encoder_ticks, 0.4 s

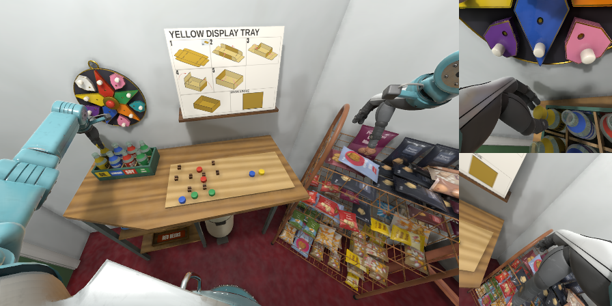R joints 74 39 -41 97 50 -99 36, 565 -254 338, 0 0 -100, 100 0 0, 96, tips 15 -12 123, 21 106 124, 4 106 125. L joints 46 56 -12 49 25 -69 40, 474 724 144, -2 -1 -100, -43 -90 1, 33, tips 14 -23 125, 21 -71 125, 3 -70 125. Torso joints 384. Base. Camera 123 22 594, 69 19 -70, 26 -96 0
2894,2490,1584,3154,2615,923,2460,96,15,-12,123,21,106,124,4,106,125,2574,2687,1916,2602,2335,1265,2499,33,14,-23,125,21,-71,125,3,-70,125,384,0,0,2048

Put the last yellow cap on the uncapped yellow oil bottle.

2894,2490,1584,3154,2615,923,2460,96,15,-12,123,21,106,124,4,106,125,2578,2692,1917,2612,2337,1252,2497,41,15,-19,125,21,-75,125,4,-75,125,384,0,0,2048
